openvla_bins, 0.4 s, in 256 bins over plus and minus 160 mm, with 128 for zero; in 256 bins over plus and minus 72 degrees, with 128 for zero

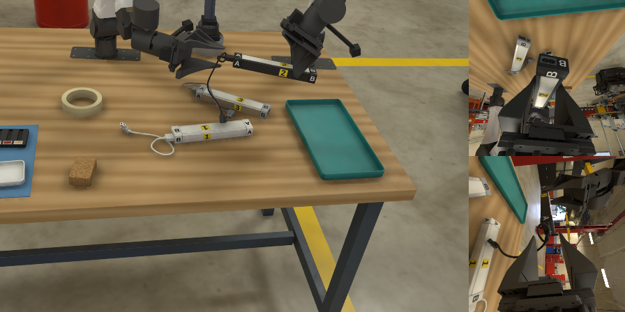R -38 -238 1304, 94 32 -13, 21 -83 -52, 43. L 150 -205 1310, -58 70 42, -2 51 -86, 39. Camera 815, 12 -77 -62

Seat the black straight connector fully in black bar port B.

143 131 126 127 127 127 148 128 128 128 128 128 128 100
